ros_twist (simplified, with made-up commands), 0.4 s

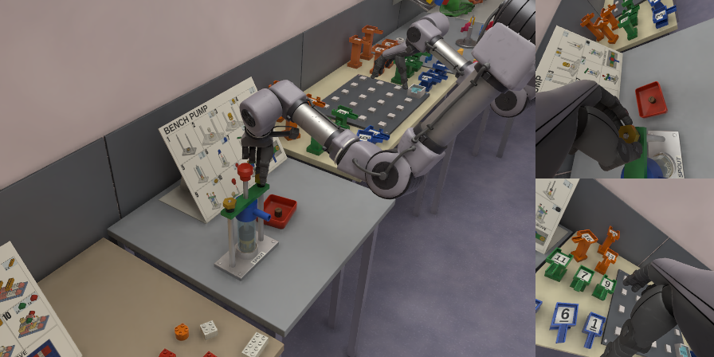R 581 -229 272, 0 0 -100, 100 0 0, 96, tips 15 -12 123, 26 105 124, 5 106 125, -16 106 122, -40 102 103. L 513 387 223, -11 21 -97, -69 69 23, 26, tips 20 -25 124, 22 -66 125, 5 -66 126, -12 -43 55, -28 -41 50. Base. Camera -270 1100 966, 60 -56 -58, -68 -73 1

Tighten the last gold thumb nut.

right_twist: {linear: {x: 0.000, y: 0.000, z: 0.000}, angular: {x: 0.00, y: 0.00, z: 0.00}}
right_gripper: {position: 0.096}
right_thumb: {thumb_x: 0.000, thumb_y: 0.000, thumb_z: 0.000}
right_index: {index_x: 0.000, index_y: 0.000, index_z: 0.000}
right_middle: {middle_x: 0.000, middle_y: 0.000, middle_z: 0.000}
right_ring: {ring_x: 0.000, ring_y: 0.000, ring_z: 0.000}
right_little: {little_x: 0.000, little_y: 0.000, little_z: 0.000}
left_twist: {linear: {x: -0.001, y: -0.013, z: 0.052}, angular: {x: 0.00, y: 0.00, z: 0.00}}
left_gripper: {position: 0.049}
left_thumb: {thumb_x: -0.010, thumb_y: 0.031, thumb_z: 0.001}
left_index: {index_x: 0.003, index_y: -0.033, index_z: 0.003}
left_middle: {middle_x: 0.000, middle_y: -0.038, middle_z: -0.001}
left_ring: {ring_x: 0.000, ring_y: 0.001, ring_z: 0.019}
left_little: {little_x: 0.002, little_y: 0.006, little_z: 0.016}
cmd_vel: {linear: {x: 0.000, y: 0.000}, angular: {z: 0.000}}
